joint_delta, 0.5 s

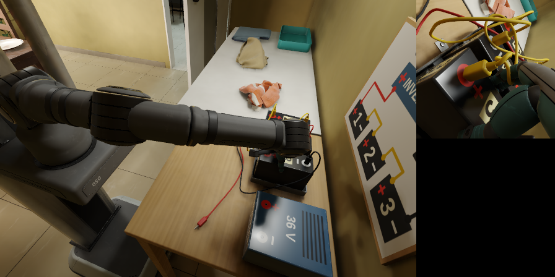R joints 11 78 55 47 -20 52 -84, 628 204 87, 21 0 -98, -2 100 0, 58, tips 14 6 105, 18 76 105, 5 77 105. Torso joints 581. Base. Camera 532 -217 545, -22 67 -71, 95 32 2

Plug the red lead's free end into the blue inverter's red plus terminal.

R501498500502500499501523t499484499i500511500m498511499 B500500500
